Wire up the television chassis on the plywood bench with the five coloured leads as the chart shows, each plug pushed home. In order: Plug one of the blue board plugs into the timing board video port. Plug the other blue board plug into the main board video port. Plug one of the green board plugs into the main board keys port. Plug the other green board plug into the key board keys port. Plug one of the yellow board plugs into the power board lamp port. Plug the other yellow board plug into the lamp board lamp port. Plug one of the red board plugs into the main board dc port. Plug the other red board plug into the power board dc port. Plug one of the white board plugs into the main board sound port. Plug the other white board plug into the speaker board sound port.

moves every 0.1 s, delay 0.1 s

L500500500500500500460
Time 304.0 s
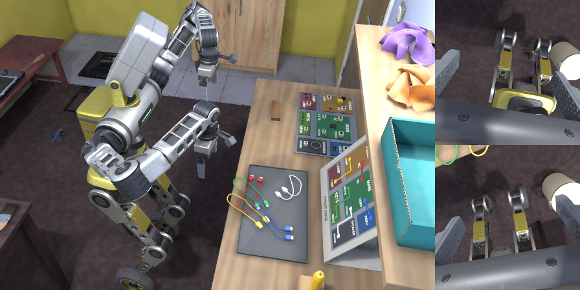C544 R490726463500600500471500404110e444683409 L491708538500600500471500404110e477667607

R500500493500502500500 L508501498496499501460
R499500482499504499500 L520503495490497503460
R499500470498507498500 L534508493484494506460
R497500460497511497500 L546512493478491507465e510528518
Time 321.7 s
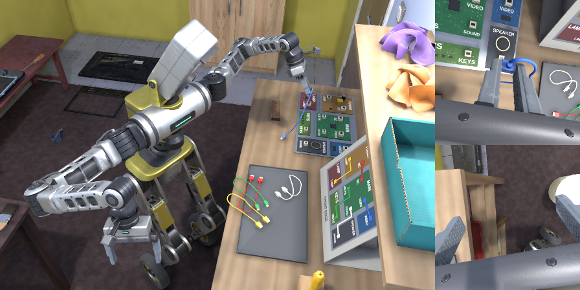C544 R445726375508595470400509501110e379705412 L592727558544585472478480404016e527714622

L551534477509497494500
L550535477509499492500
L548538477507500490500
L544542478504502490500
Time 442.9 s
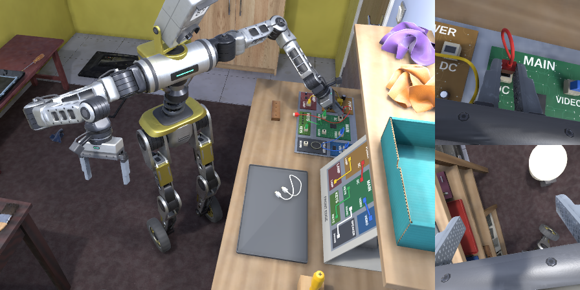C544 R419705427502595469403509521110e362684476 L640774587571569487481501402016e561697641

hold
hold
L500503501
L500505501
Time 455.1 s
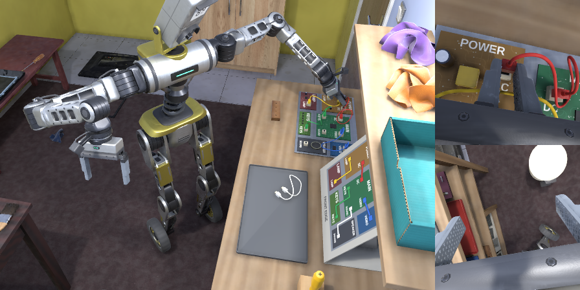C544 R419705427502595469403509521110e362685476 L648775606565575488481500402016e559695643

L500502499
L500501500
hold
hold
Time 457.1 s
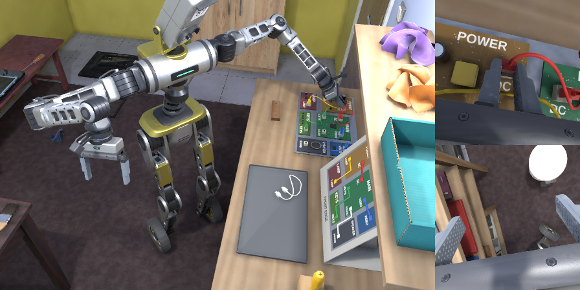C544 R419705427502595469403509521110e362685476 L648779606566575488481500402016e561696642

hold
hold
L499498500500500500514
hold
hold
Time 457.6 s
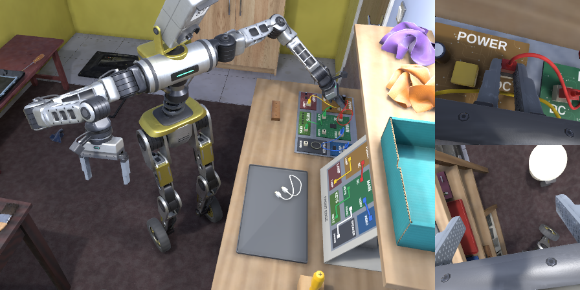C544 R420705427502595469403509521110e362685476 L648779606565575488481500402029e560696642

hold
L499498500
L495492501
L492487502
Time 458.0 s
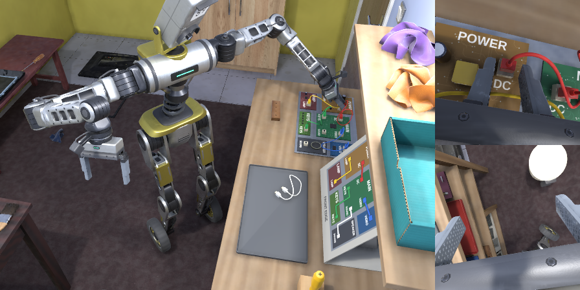C544 R419705427502595469403509521110e362685476 L647778606565575488481500402030e560696642

L492486502
L494490502
L497495501
L499499500
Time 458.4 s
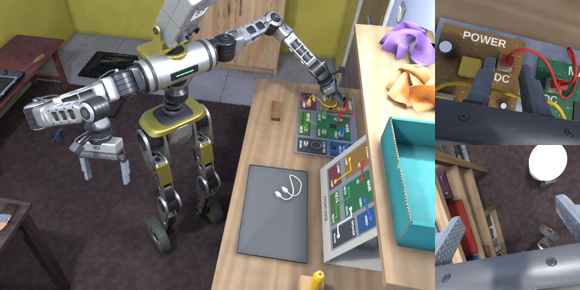C544 R419705427502595469403509521110e362685476 L644773606565575488481500402030e556695647

hold
hold
hold
L495490501
L488479502500500502500
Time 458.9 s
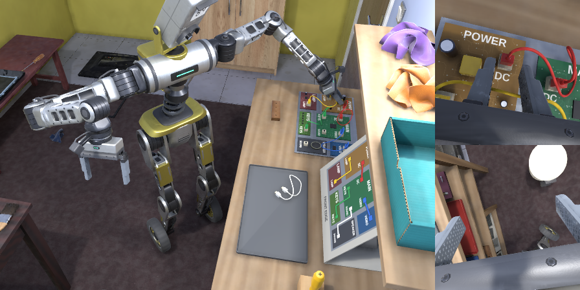C544 R419705427502595469403509521110e362685476 L644773606565575488481500402030e556695647

L479471503501499507500e482495515
Re500500500 L473467501502499513500e483494514
L467466498503499518500e487493509
L462468496503498520500e493495505
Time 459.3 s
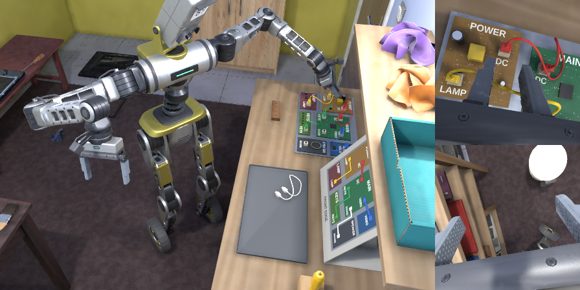C544 R419705427502595469403509521110e362685476 L636761607558581489483499402030e549692653

L463472496503498518500
L468477497502499515500
L475484497502499511500
L482488497501499507500
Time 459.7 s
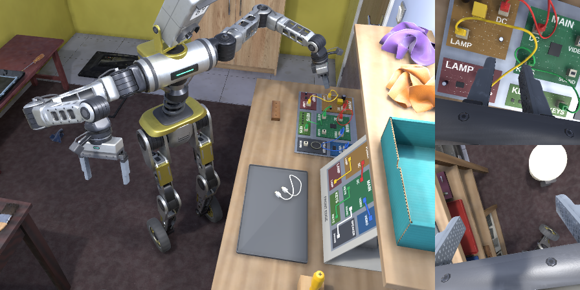C544 R419705427502595469403509521110e362684476 L620748605535593493485499401030e545690655

L491494499
hold
L500500500500500501500
hold
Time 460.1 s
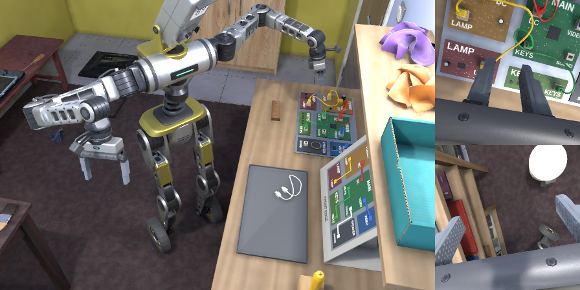C544 R419705427502595469403509521110e362684476 L615745605530595494486499401030e545690655

hold
B500500499
B500500494
B500500484
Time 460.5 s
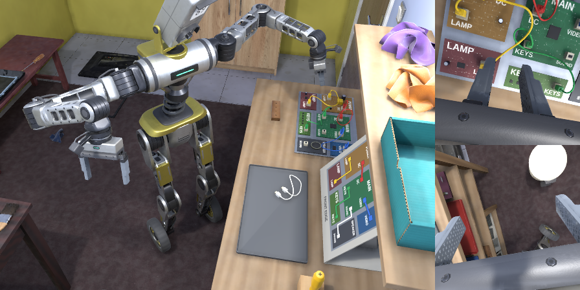C544 R419705427502595469403509521110e362684476 L615745604529596494485498401030e545690655

B500500472
R499500500 L500500499 B500500460
B500500450
R499500500 L500500499 B500500441
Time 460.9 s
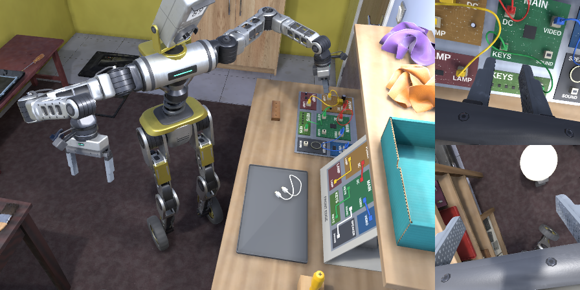C544 R405705431499595469405509531110e354684484 L618745588528596491476498403030e552690647

R499500500 L500500499 B500500435
B500500429
R499500501 B500500425
B500500423
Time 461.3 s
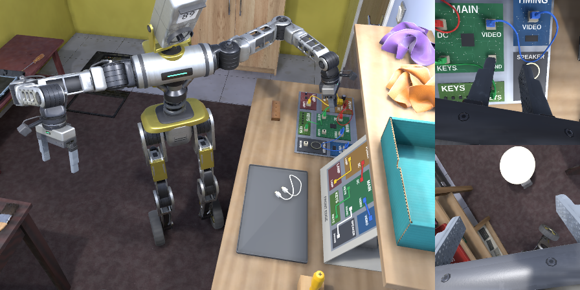C544 R377705444493595470414509549110e339684504 L618745553526596486457498410030e565690626

B500500423
B500500425
B500500429
B500500435
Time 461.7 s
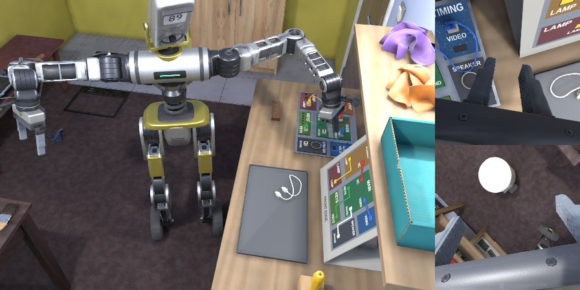C544 R349705465486595472427509568110e326685533 L609745515522596480437499422030e574690598

B500500441
R500500499 B500500450
B500500460
R501500499 L500500501 B500500471
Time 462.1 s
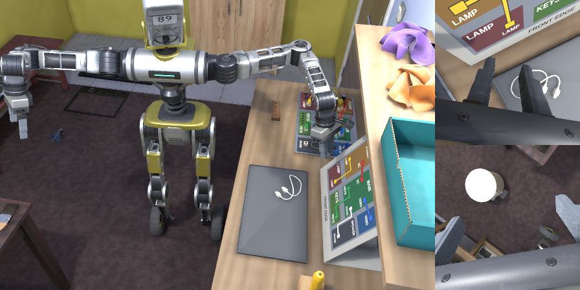C544 R333705483482595475440509579110e321685556 L597745489518596477425499434030e577690575

B500500482
L501500501 B500500493
R501500499
hold
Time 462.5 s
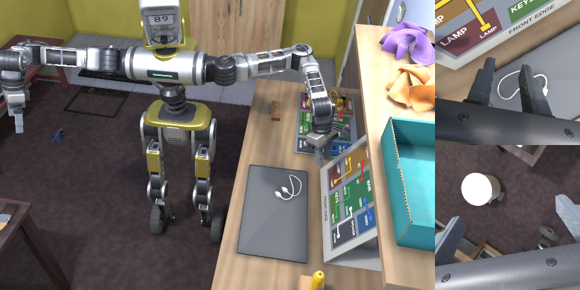C544 R329705489480595476444509582110e321684564 L593745483517596476422499438030e577690568

hold
hold
L492500496504500504500
L484501491508500508500
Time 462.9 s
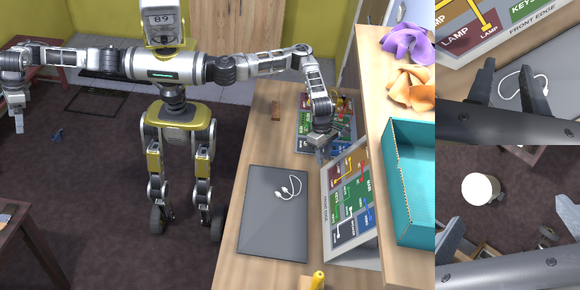C544 R329705488480595476444509582110e321684563 L593745483517596477422498437030e577690568

L479502487512499512500
L476502485514499515500
L474502485515499518500
L474502486515500519500
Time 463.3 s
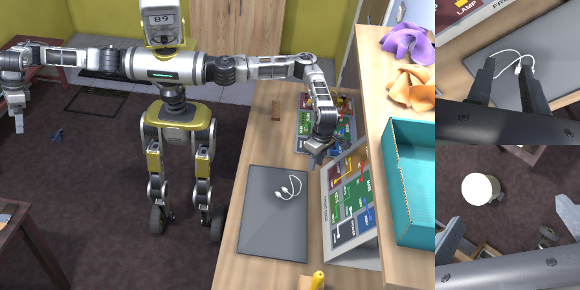C544 R329705488480595476444509582110e321684563 L584746477497600495423494436030e579691554

L474503486515501520500
L474504486516501520500
L473506485517502519500
L473511486517503517500
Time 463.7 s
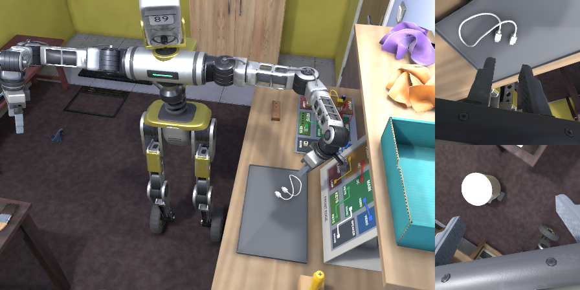C544 R329705488480595476444509582110e321684563 L572747471467593518426486434030e577694535

L477524493519504511500
L484535500520505505500
L493541505517505501500
L500540507513504500500
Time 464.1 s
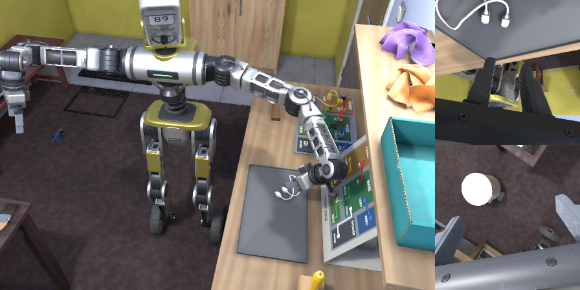C544 R329705488480595476444509582110e321684563 L563759469456578545423494436030e569701514

L501533505508502499500
L499524502
L499513500
hold
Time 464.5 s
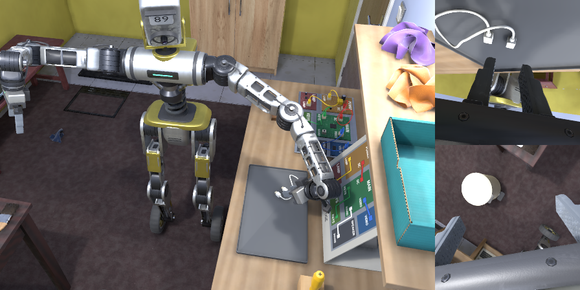C544 R329705488480595476444509582110e321684563 L563772470458573554422500438030e561709505

hold
hold
hold
L496506505501500501492
L491513510e507500508
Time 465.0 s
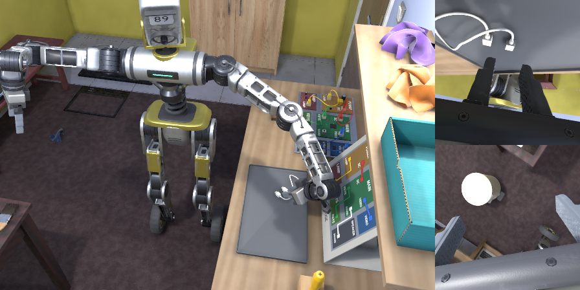C544 R329705488480595476444509582110e321684563 L563772470458573554422500438027e561710504

L488517513501499501500
L487518513501499501500
L490518510
L494516506501500501500
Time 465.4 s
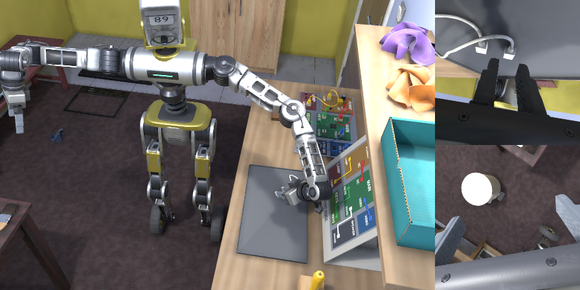C544 R329705488480595476444509582110e321684563 L558780476456571555422500437022e564710509

L498512503
L499508502
hold
hold
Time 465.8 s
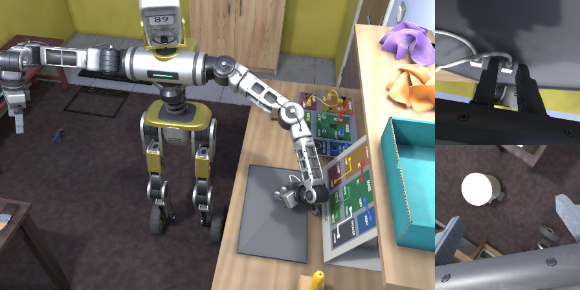C544 R329705488480595476444509582110e321684563 L557785477456570555422500437022e563713509

hold
L500500500500500500478
hold
hold
hold
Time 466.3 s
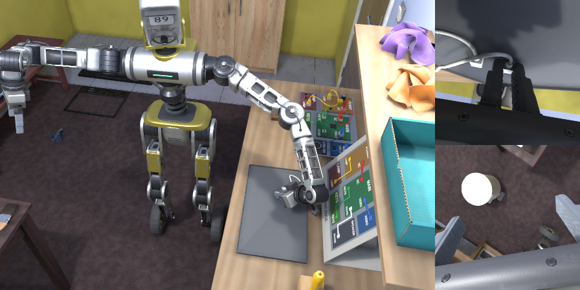C544 R329705488480595476444509582110e321684563 L557785477456570555422500437012e563713509

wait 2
L500488500
L500474500499499500500
L500461500497498499500
L499453501494497498500
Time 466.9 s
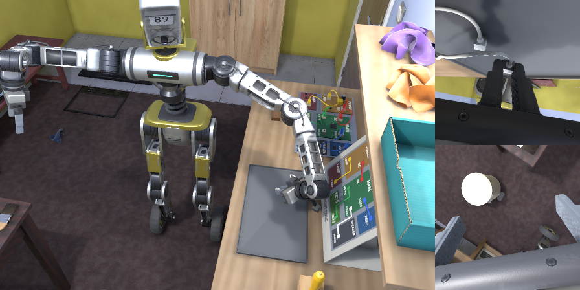C544 R329705488480595476444509582110e321684563 L557777477455571554423500437012e566710511

L498448501490494497500
L498446502487492497500
L497445502484491497500
L496445502483490496500
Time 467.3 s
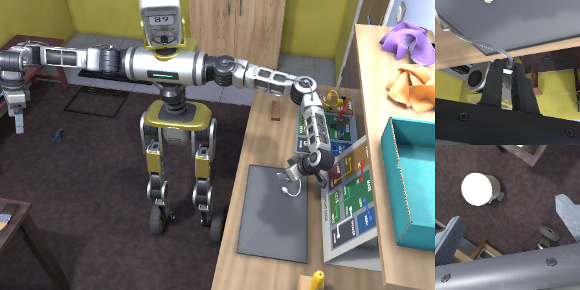C544 R329705488480595476444509582110e321684563 L556754478455582537429492430012e575698526

L496445502482489496500
L496445503481489497500
L495445503481489497500e504496537
L495444503482489496500
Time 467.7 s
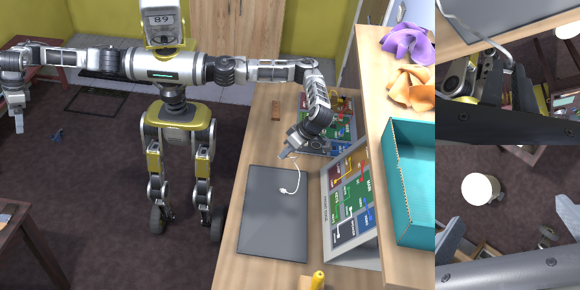C544 R329705488480595476444509582110e321684563 L554730479458591504440476424012e579691546

L495444503483490497500
L495445503485491498500
L496451503488493498500
L497459502491495498500
